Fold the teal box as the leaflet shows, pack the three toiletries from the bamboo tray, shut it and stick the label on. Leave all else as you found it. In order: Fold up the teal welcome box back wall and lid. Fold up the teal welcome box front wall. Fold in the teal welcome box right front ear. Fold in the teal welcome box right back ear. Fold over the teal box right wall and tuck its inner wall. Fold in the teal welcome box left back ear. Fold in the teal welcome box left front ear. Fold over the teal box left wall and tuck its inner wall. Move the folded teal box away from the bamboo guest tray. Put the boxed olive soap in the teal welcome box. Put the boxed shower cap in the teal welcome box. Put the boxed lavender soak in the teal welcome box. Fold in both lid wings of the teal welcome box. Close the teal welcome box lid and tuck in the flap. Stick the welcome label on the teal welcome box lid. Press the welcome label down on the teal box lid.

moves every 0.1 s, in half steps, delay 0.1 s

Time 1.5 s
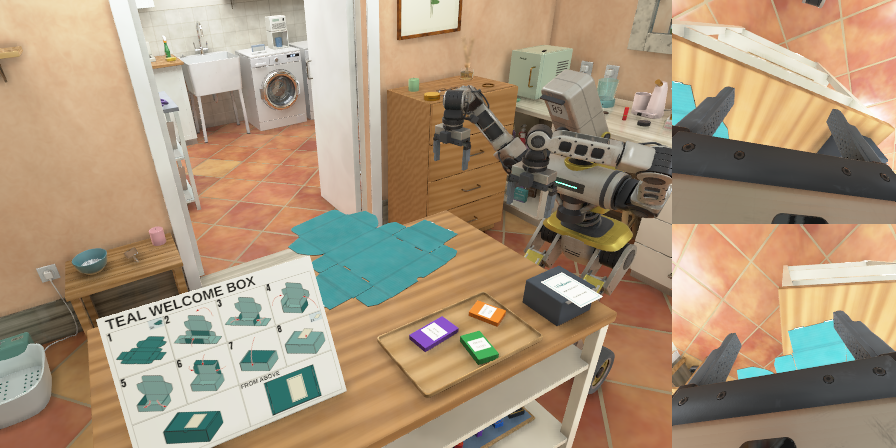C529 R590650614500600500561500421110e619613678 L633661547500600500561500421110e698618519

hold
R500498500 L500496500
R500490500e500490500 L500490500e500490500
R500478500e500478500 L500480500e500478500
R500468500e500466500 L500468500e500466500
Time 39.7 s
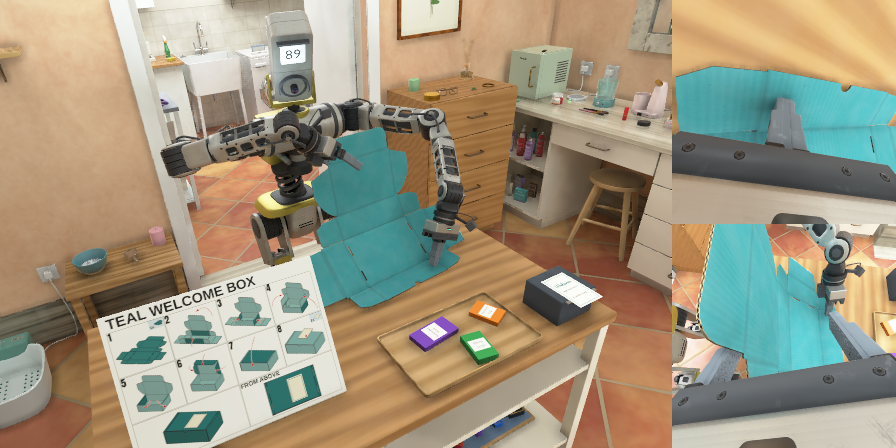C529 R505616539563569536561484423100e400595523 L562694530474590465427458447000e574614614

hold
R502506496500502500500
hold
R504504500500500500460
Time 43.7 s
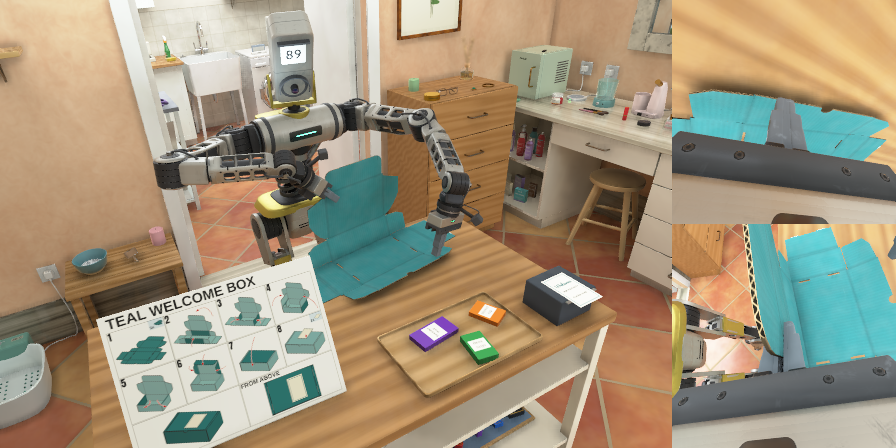C529 R493647555558571541558499419002e390605524 L563684525478597491429477433000e564610601

R500506498496500498500 L501560486
R500508498 L496548498
L493524507
L486506519e530474523
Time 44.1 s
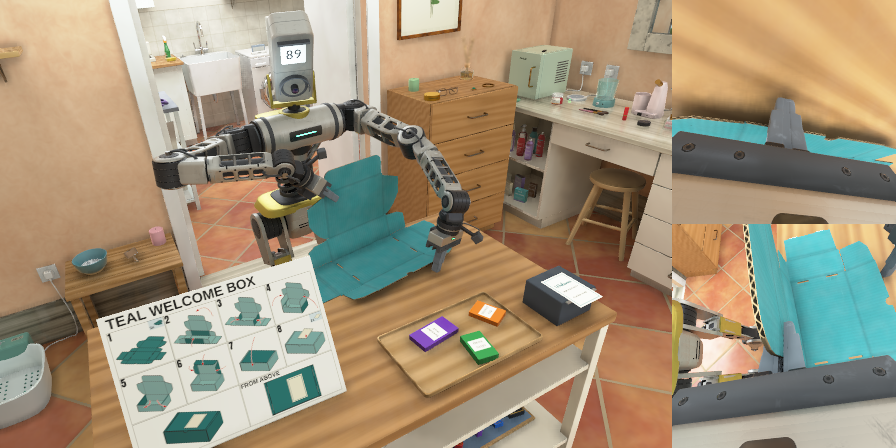C529 R493647555559570539558497419002e389605525 L562694523479597494431480430000e556620594

L481498528e539458534
L467486529504502502500
L445474527511510509500
L429468526515516513500
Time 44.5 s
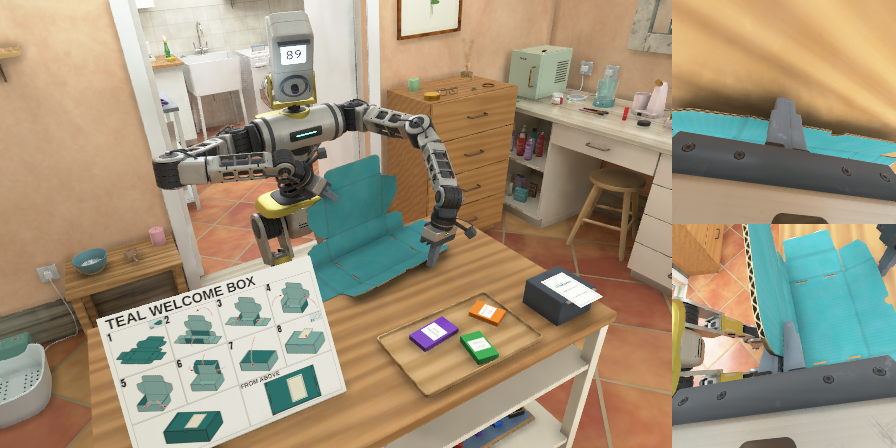C529 R493646555558571540559498419002e389605525 L558691528479598495431481431000e562614598

L427468528513518511500
L431470530507516509500
L430474536501516506500e514464517
L432484538496514502500e518460526
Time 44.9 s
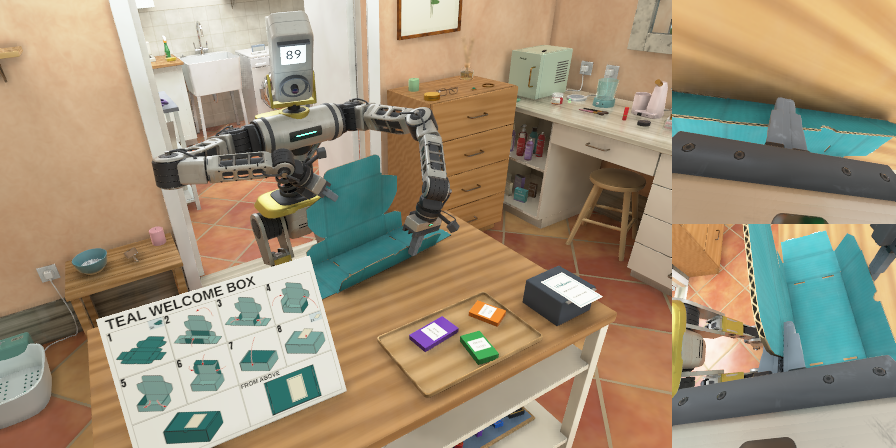C529 R492646555558571540559498419002e389605525 L543683535472596504423480439000e564606601

L438494539490508495500e517456530
L452504538489502493500
R506516497 L469512529492500495500
R507518495 L482518522494498495500
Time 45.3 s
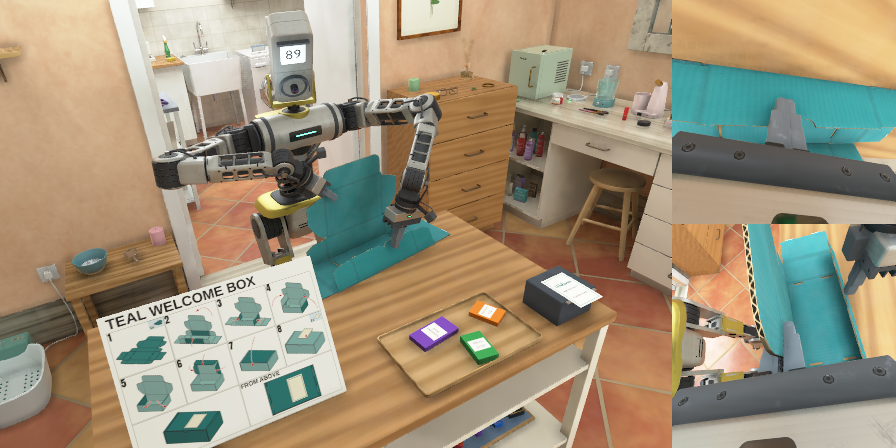C529 R492646555558571541559498419002e389605525 L533683542477597497420479443000e567599606

R507520495 L488520517494498495500
L491516513496498498500e507502509
Le506508505
hold
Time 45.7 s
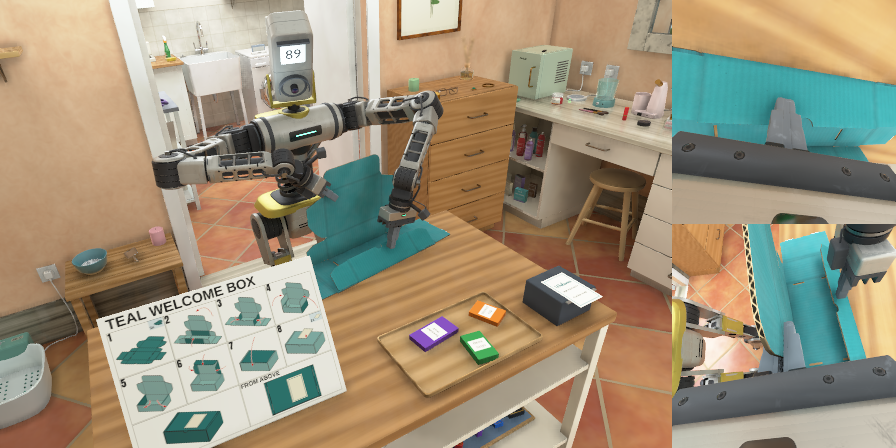C529 R492646555558571541559498419002e389605525 L532685544480598492421479443000e568598607

hold
hold
hold
hold
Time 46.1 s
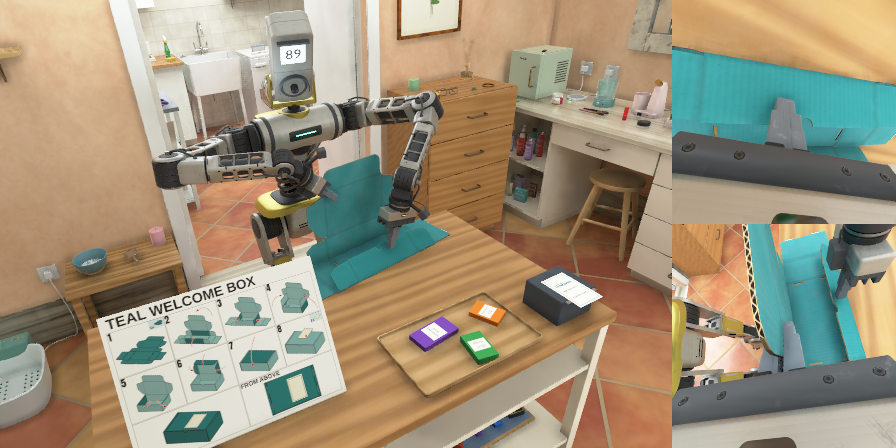C529 R492646555558571541559498419002e389605525 L532685544479598492421479443000e568599608

hold
hold
hold
L542498498508502503500
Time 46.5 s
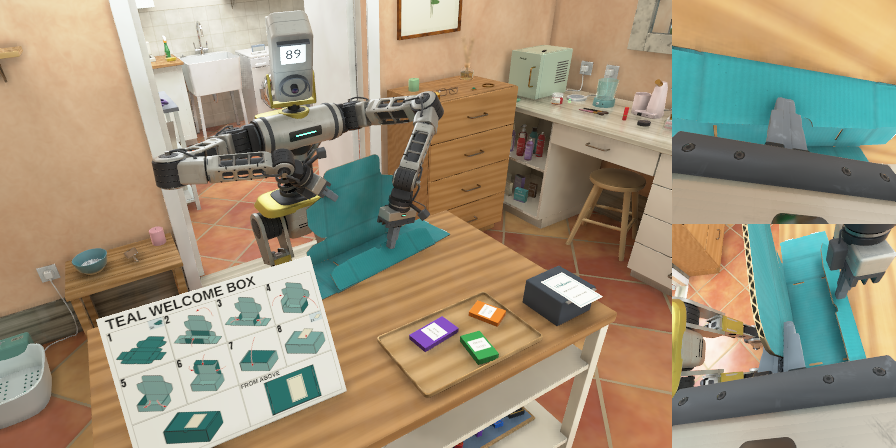C529 R492646555558571541559498419002e389605525 L532685544479598492421479443000e568599607

L587492494511504507500
L615496494509502507500
L614506502506502505500e515524513
L609518514e516522520
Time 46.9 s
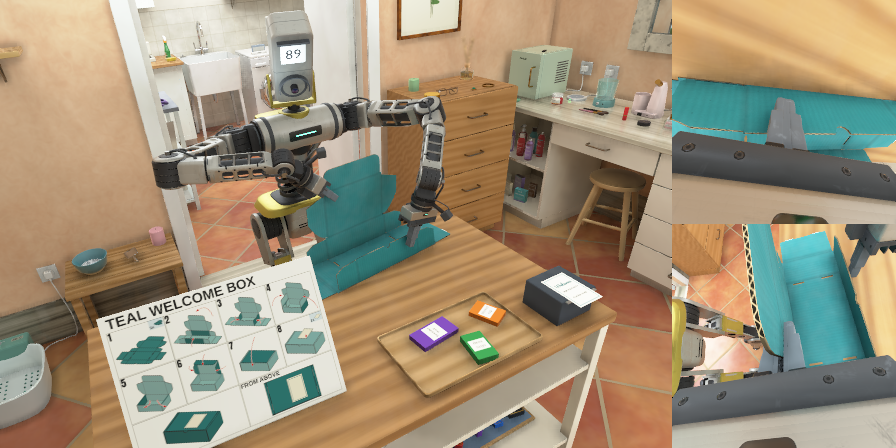C529 R492646555558571541559498419002e389605525 L552684544475597499421479443000e572604611

L598524525e523534530
L558522545e530524549
L515514562498500498500e531500559
L476502562495498493500
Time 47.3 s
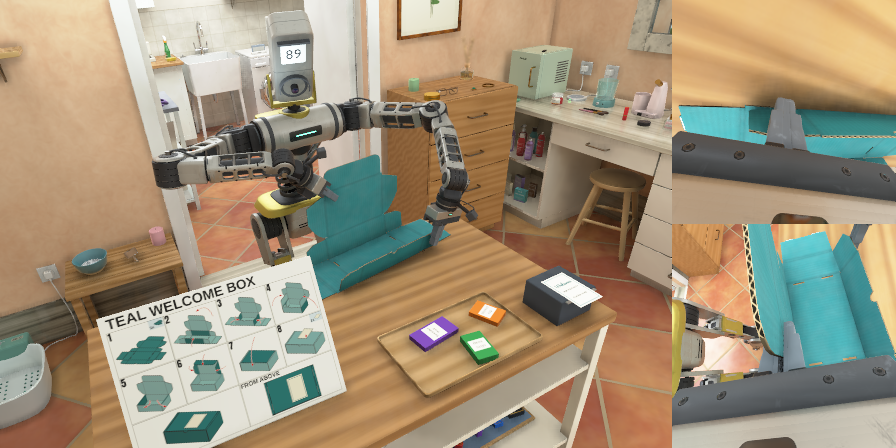C529 R492646555558571540559498419002e389605525 L565688553476597498420479443000e578608621

L457496552491496493500
L441498535489496493500
L430502516491498491500
L430504492495498488500
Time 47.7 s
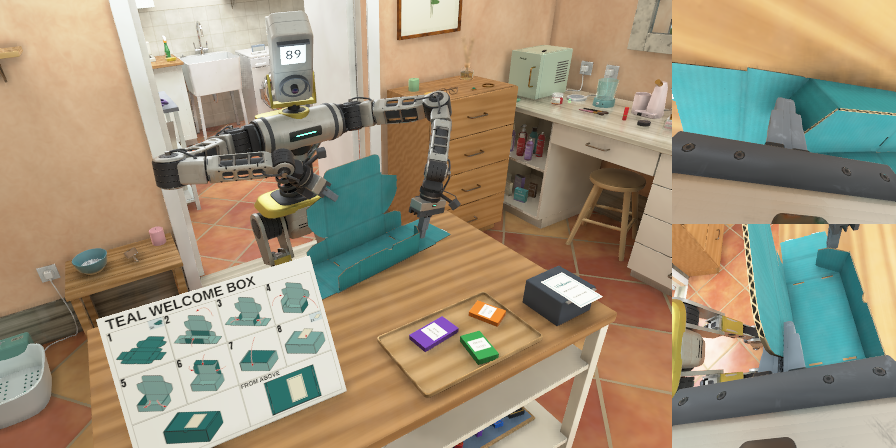C529 R492646555558571541559498419002e389605525 L553688561482598490421480443000e581603630

L436504470500498482500e481492448
L451506459502498480500e472494433
L466506457504500480500
L483504470503500488500
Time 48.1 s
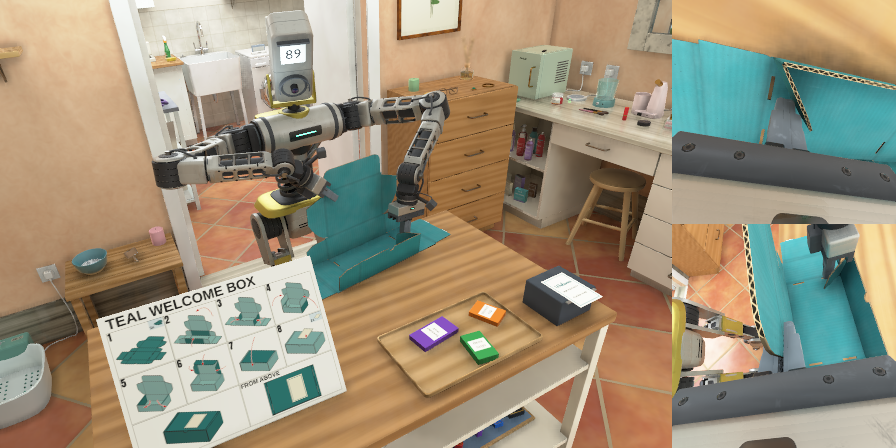C529 R493646555558571540559498419002e389605525 L543688555495599489419490442000e577602620

L493502487500500496500
hold
hold
L502502496
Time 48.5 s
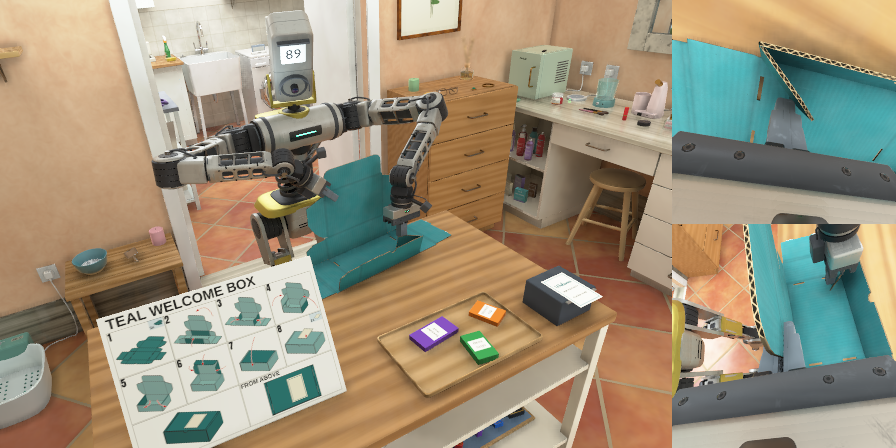C529 R493646555559571540558497419002e389605525 L542688553499599490419493442000e574601615

hold
hold
hold
L515488515499500508500
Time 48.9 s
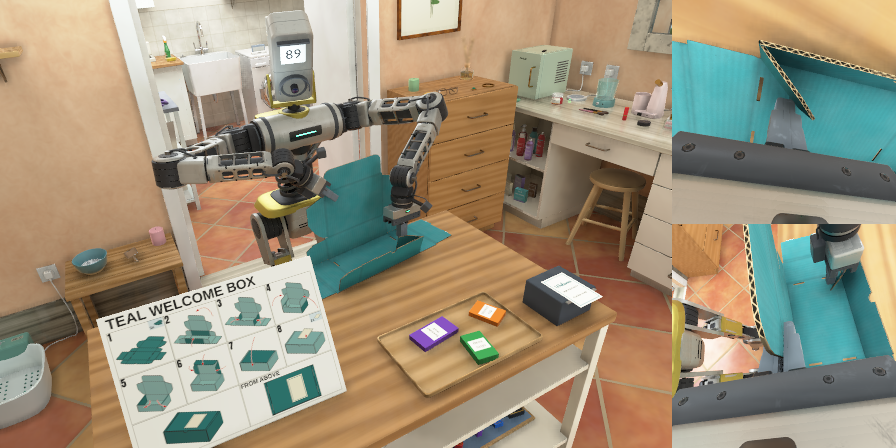C529 R493646555559571540558497419002e389605525 L542688553499599490419493442000e574601615

L538460544498500524500
L547440560493486537500
L539440560492464543500
L529454561494448546500e524514631
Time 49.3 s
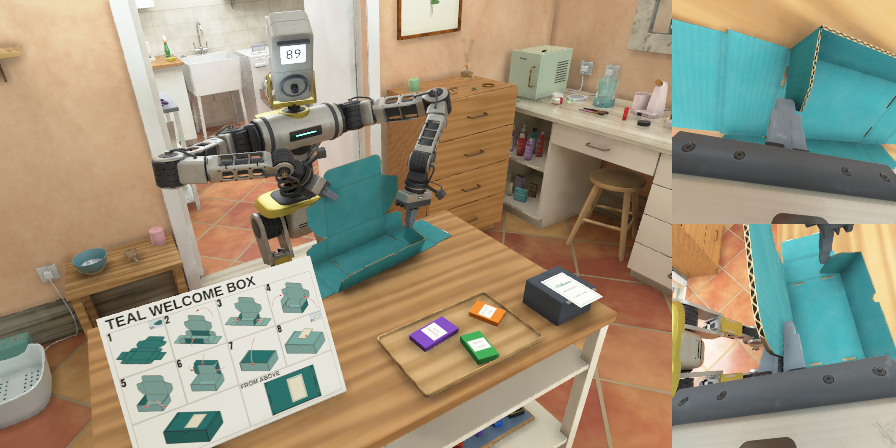C529 R493646555559571540558497419002e389605525 L549678564477596484431472433000e583602638

L522474564496444548500e512522630
L523500578495446550500
L525526597493450554500
L513542606489460551500
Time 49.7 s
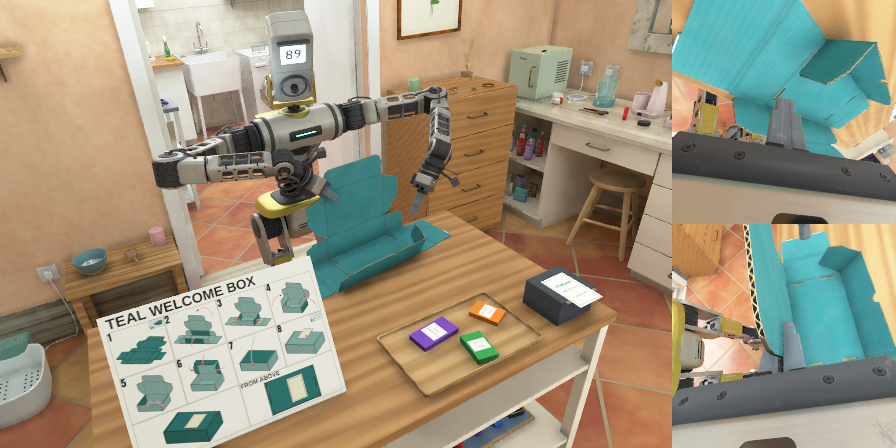C529 R493646555559571540558497419002e389605525 L554675578457584469470454417000e584607660

L488544605488472541500
L458540587489486529500
L437536557492496519500
L433530512495500512500
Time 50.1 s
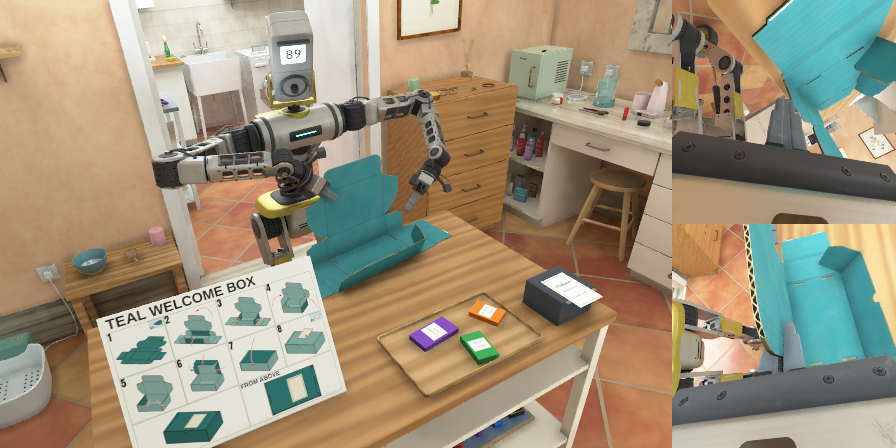C529 R493646555559571540558497419002e389605525 L547685600441566453500442419000e575616689

L447520469
L475512444508504505500
L512508437521508512500
L530502432532514519500
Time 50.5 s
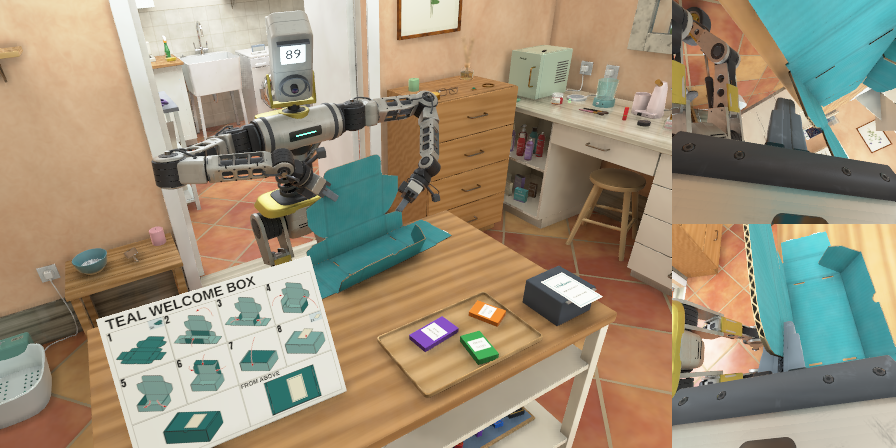C529 R493646555559571540558497419002e389605525 L540688592438565456501444417000e579616681

L524500430540520520500e529510362
L506498428539528510500e516510349
L488500431534538499500e500502343
L471498439519548486500e487490354
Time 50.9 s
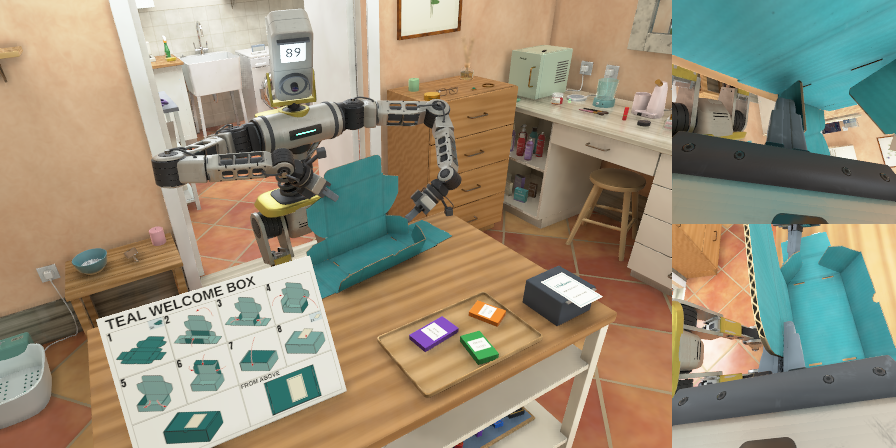C529 R493646555559571539558497418002e389604525 L543687576426566491486471405000e584617645

L460498454500556476500e480482386
L453496470482562472500e480474416
L447496481474564474500
L445496491474558478500
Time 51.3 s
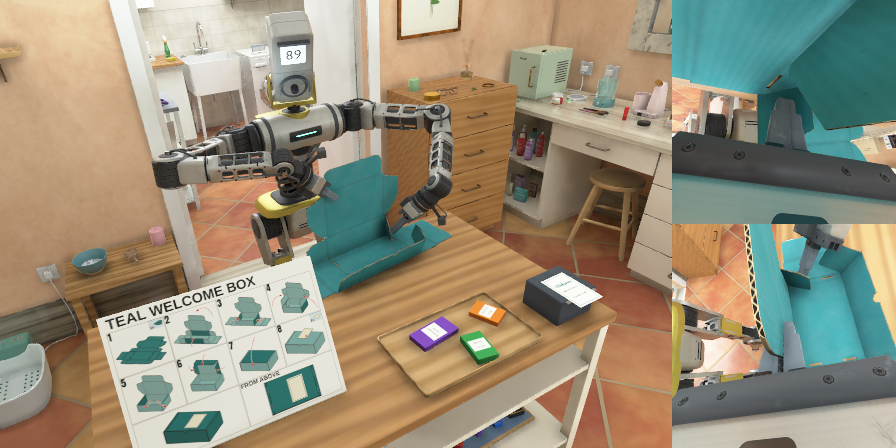C529 R493646555559571539558498418002e389605525 L534687570439578514447472420000e581614628

L445498503482546480500
L457498506487530485500
L480502504495514493500
L516490497496502504500
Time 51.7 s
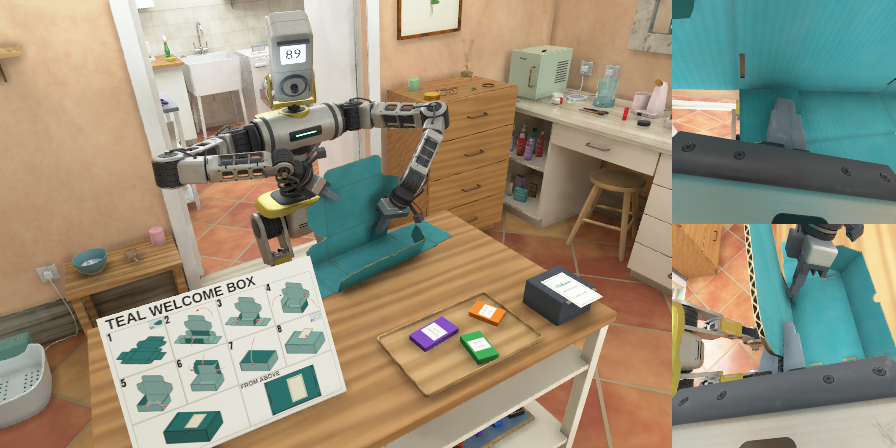C529 R493646555559571540558497418002e389605525 L524686570455587519422472444000e577610620

L557468491491496511500e518494544
L587446498497484508500e521478558
L599434517514466497500e517466558
L596440529529450491500e513466557
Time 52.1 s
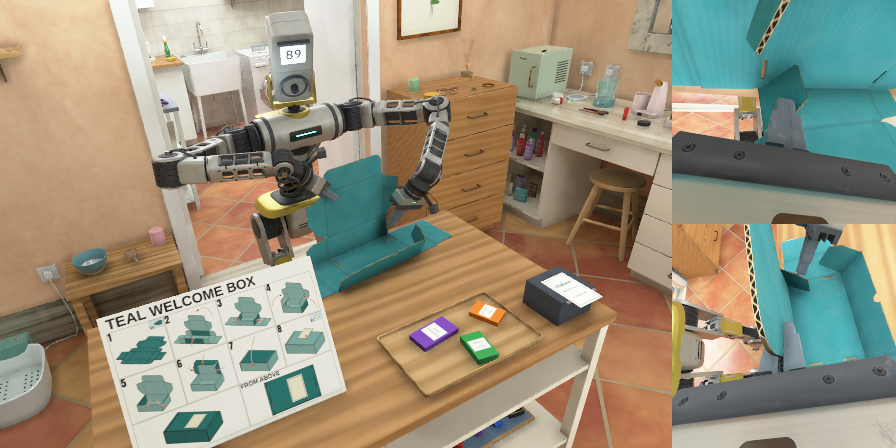C529 R493646555559571540558498418002e389605525 L540676571451586514430471435000e581605630

L587454534531442491500e511476557
L575474533527438494500e509484557
L568492530520434500500
L562504528518434502500
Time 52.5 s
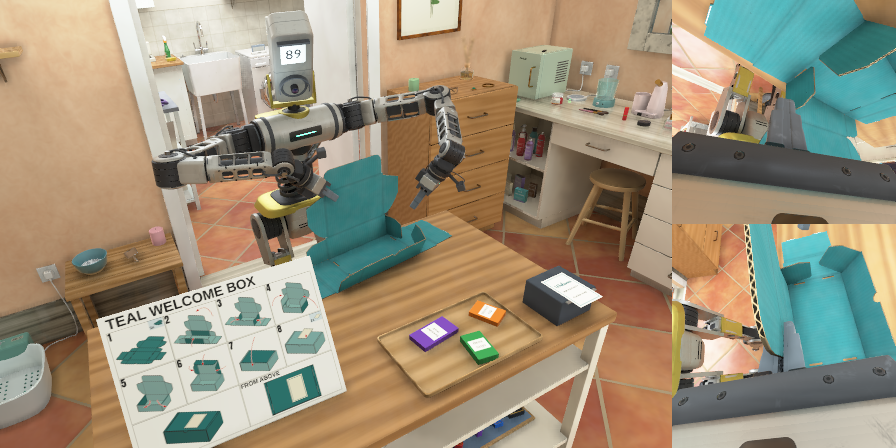C529 R493646555559571540558498418002e389605525 L555669578450586509461487409000e583602640

L558510525516434503500
L556512525514434503500
L558514525512432503500
L544512520510448501500
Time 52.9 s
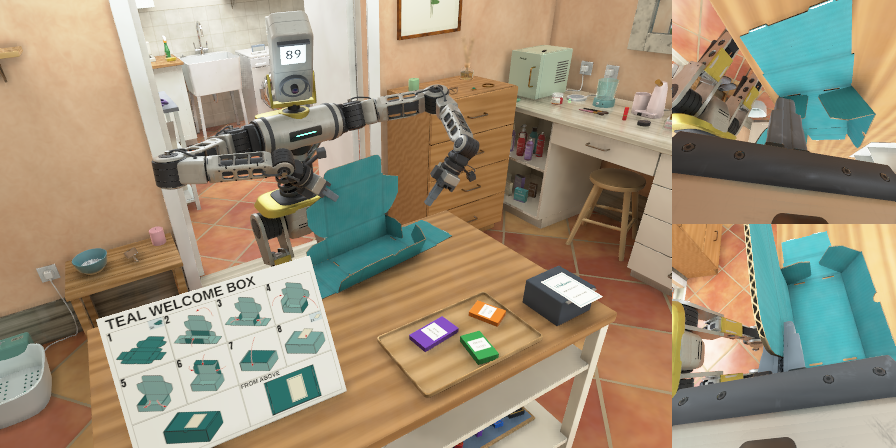C529 R493646555559571540558498418002e389605525 L569671584448585489516498401000e584605658

L521508508506476501500
L506502499502494500500
hold
hold
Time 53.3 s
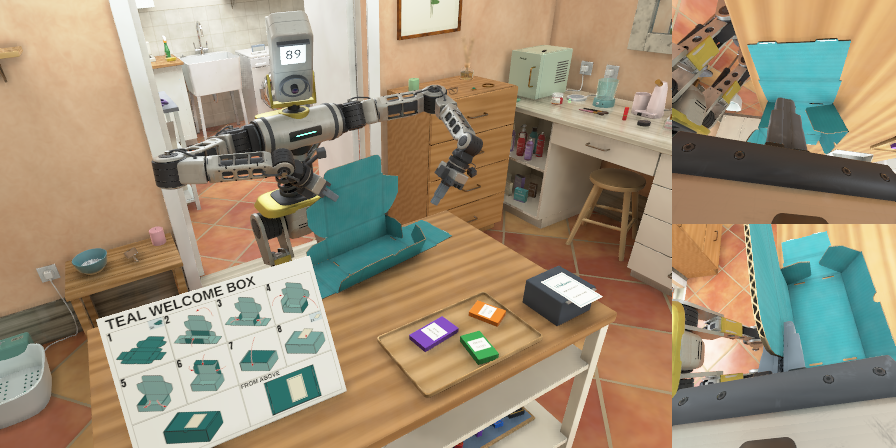C529 R493646555559571540558498418002e389605525 L572671586449585485528500404000e584606661

L500502498
hold
hold
L502504496
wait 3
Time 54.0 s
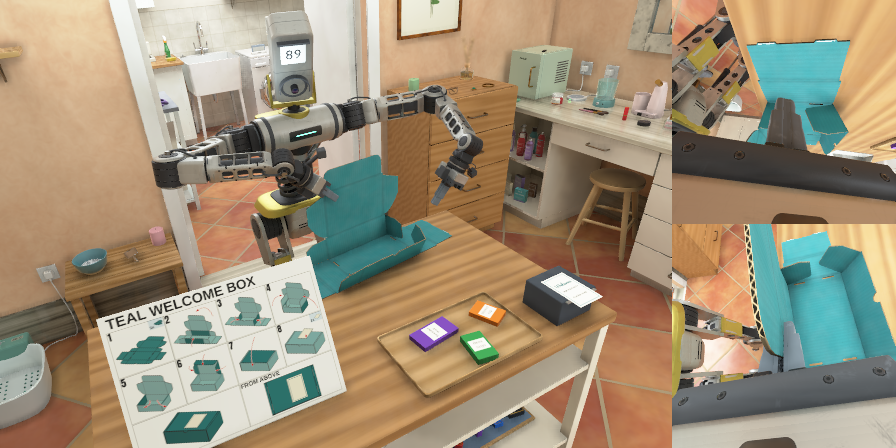C529 R493646555559571540558498418002e389605525 L572672585449585486527500404000e584606661

R499516492500498496500 L532526497500482502540
R493512487503498492500 L563550494497464506540
R489506485503500490500 L575562493497458506540
R487504485503500488500 L567562492498462504528
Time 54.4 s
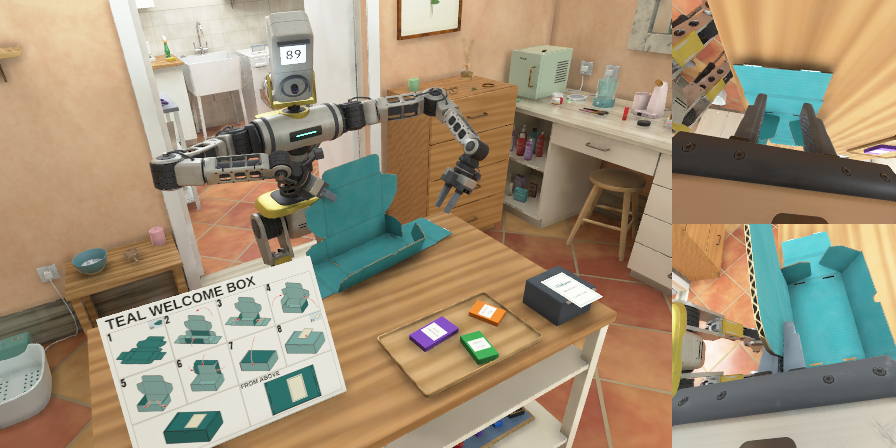C529 R491646554560568541558498419002e387606525 L580679585450583476543500410052e584609661

R485500485505500488500 L539566489498474504500e503532492
R487498487507498489500e471514511 L509564487498488502500
R493502489 L482542480
L464516473500498498500
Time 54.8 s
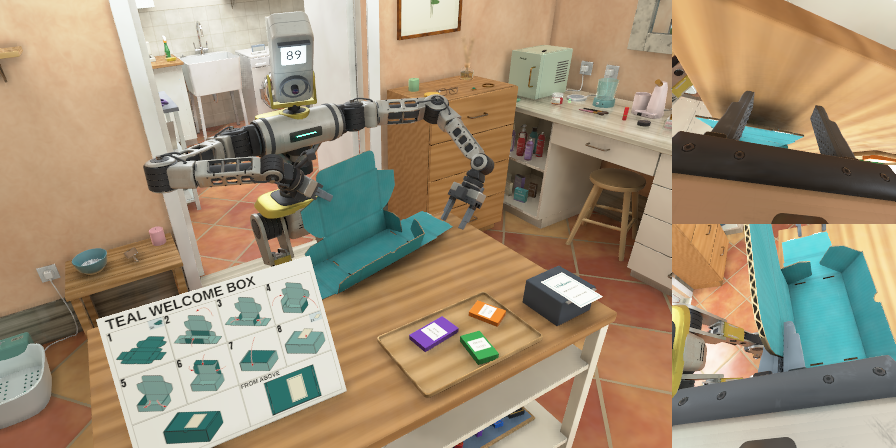C529 R488644552564563543557497418002e381609528 L586692582452582467557500418068e584615658

L455506468
R502508496 L455500464502500498500
R510514501496498502500 L458478454510500499500
R519522508493498505500 L463452440522502496500
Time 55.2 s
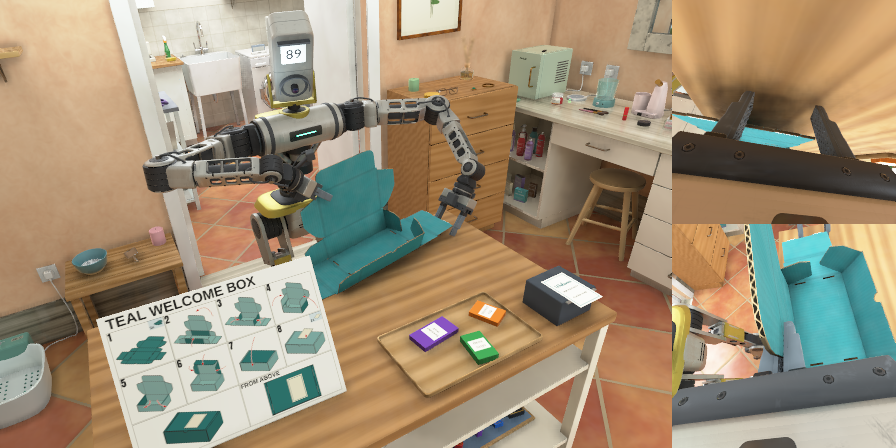C529 R489644552564564543557497418002e381609528 L577692576453583469557501418068e585614655

R523524514493498507500 L464442430533502493500
R521522514493496507500 L461446426539504489500
R515520509 L459456426548508484500
L457466426550514480500
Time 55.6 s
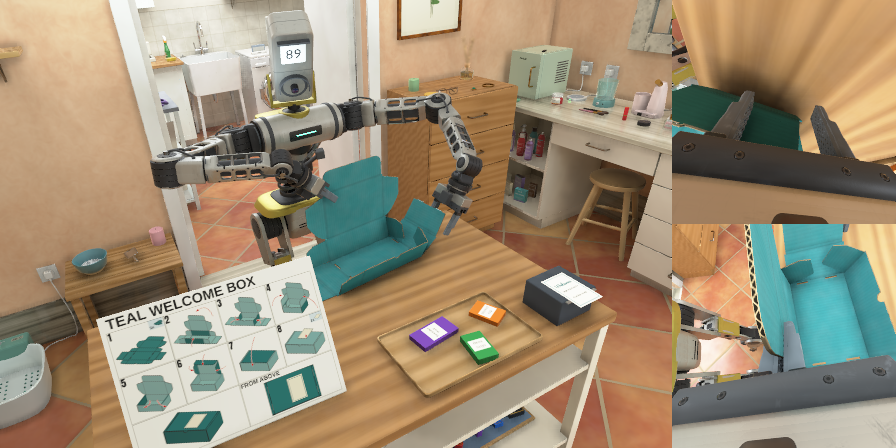C529 R492647555560570538557496418002e388605525 L569681562458590491555518418068e583608637

L456478432546520476500
L459488444538522475500
L475496468522514482500
L491500487507506493500
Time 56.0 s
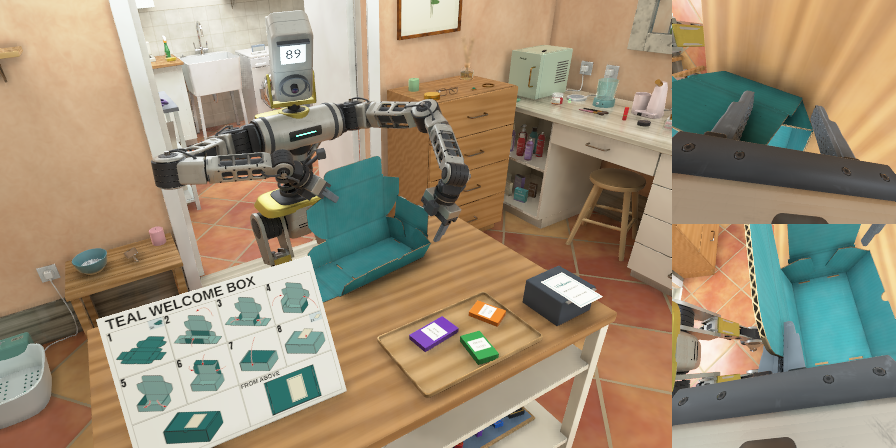C529 R493647555560570538557496418002e389605525 L560676549476594525548534419068e566605604

hold
L500502498
L501504494500502500500
R502512500 L503514484502508496500
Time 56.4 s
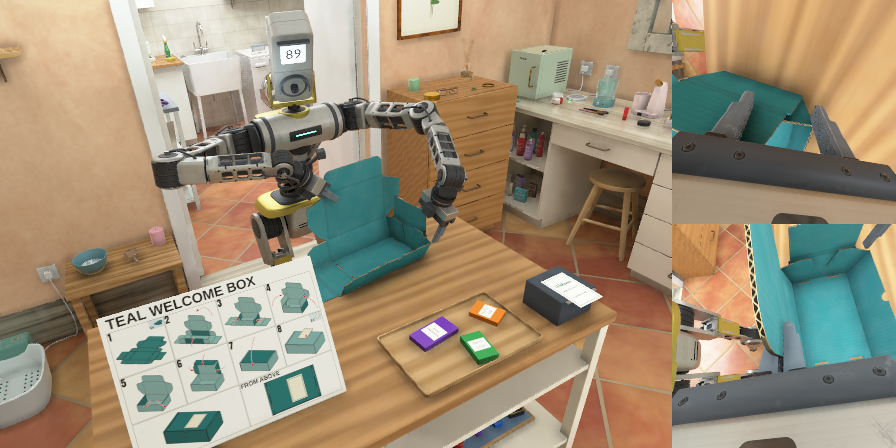C529 R493647555560570538557496418002e388605525 L560676549477594526548534419068e566605603

R502510500 L506524474505518494500
R502508500 L498520474505530494500
R502506500 L488508481506536499500
R502506500 L473490510512524503500
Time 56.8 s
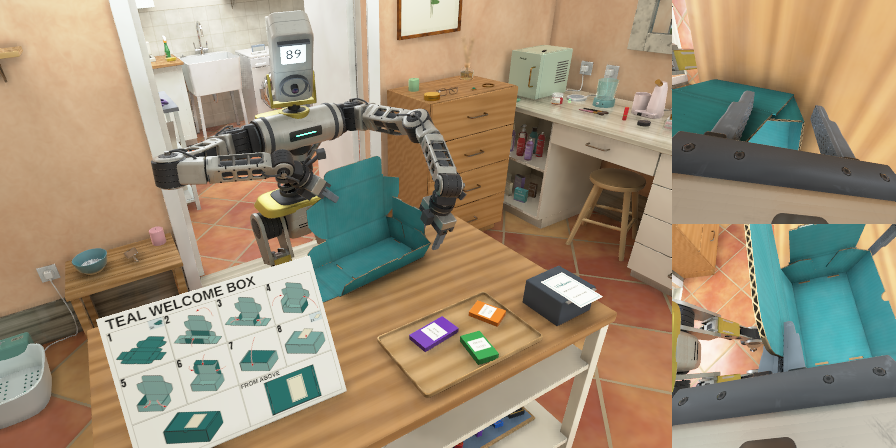C529 R493647555560570538557496418002e388605525 L559680544486593533532536412068e558610595

L464478539518508506500
L459478555518496506500
L459488555516490505500e524476524
R504512498 L465494533512472505500
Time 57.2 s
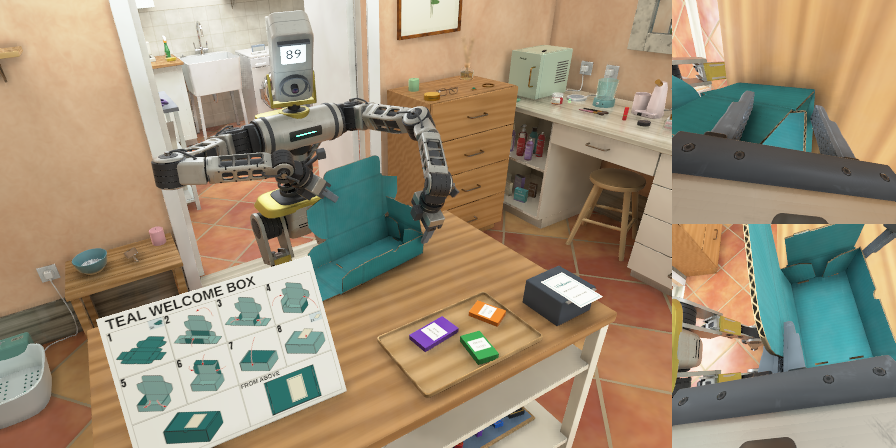C529 R492647555559570540559497419002e389605525 L553676552484589542529545416068e560607597

R506516497 L473500510508454503500
R506518497 L476508498494444495500
L481512492481442484500
L487514491472444475500e533456553
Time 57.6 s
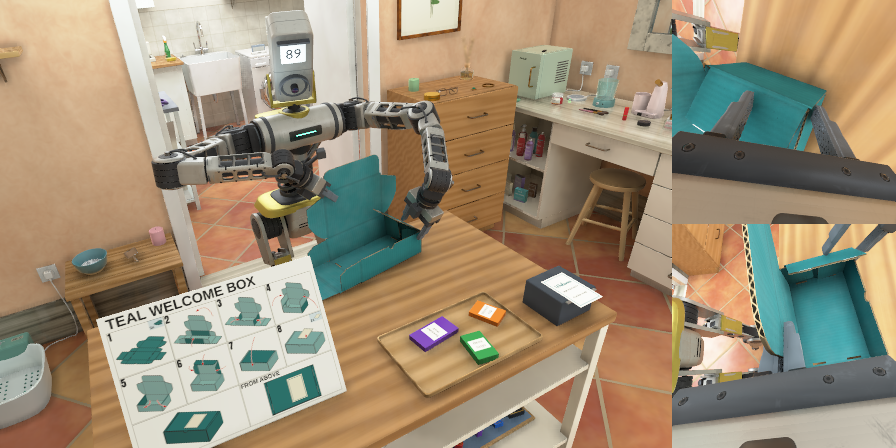C529 R492647555558570540560497420002e389605525 L549676554475592531560540431069e567603605

L489516493471446469500e528458551
L492516495471448463500e520466542
L496514498476448460500e513480529
L502514504483442464500
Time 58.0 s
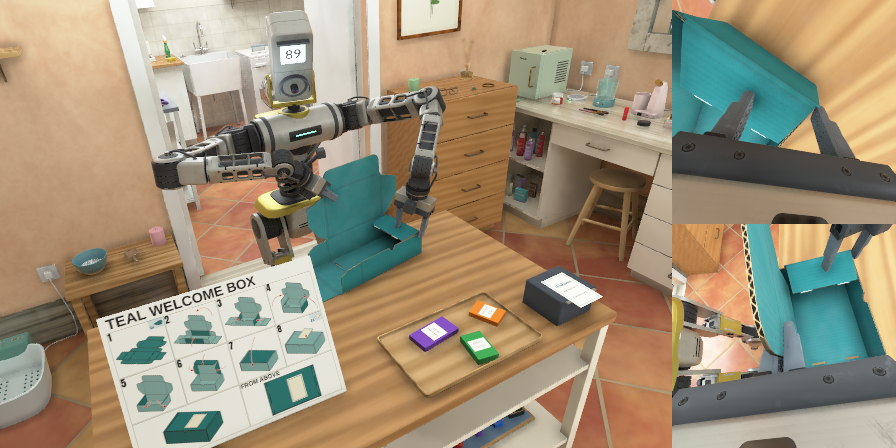C529 R492646555558570540560496420002e389606525 L547677552490599507585512448069e571596612

L505512509488436473500e499488506
L507512517495432484500e503498506
L506512521501432494500
L506512519502454500500
